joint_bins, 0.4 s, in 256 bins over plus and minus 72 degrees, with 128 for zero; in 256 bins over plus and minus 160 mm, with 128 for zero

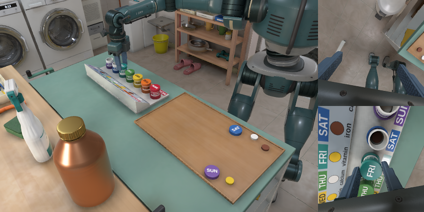R joints 107 107 -107 88 -95 89 -113, 257 -648 66, -1 -1 -100, -100 -7 1, 42. L joints 115 51 -98 101 -72 98 -130, 446 242 235, 0 0 -100, 0 -100 0, 110. Torso joints 333. Base. Camera 1046 -31 596, -69 -38 -62, -45 89 -5

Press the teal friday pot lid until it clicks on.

127 128 127 128 128 126 128 110 128 128 128 128 128 128 128 255 128 128 128 128
